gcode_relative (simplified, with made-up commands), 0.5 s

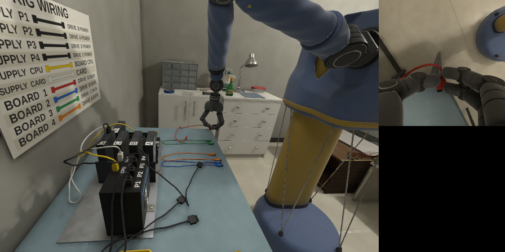R -145 -673 806, -2 2 -100, 46 89 1, 3, tips 0 -14 158, 15 9 160, -15 14 160. Base. Camera 787 -902 1231, -91 9 -41, 7 100 7

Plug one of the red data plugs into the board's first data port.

G91 G1 X0.0 Y0.0 Z0.0 A0.0 B0.0 C0.0 S10.0
M100 (thumb) 0.0 -5.7 0.4
M100 (index) 0.0 8.7 1.0
M100 (middle) 0.0 6.1 0.4
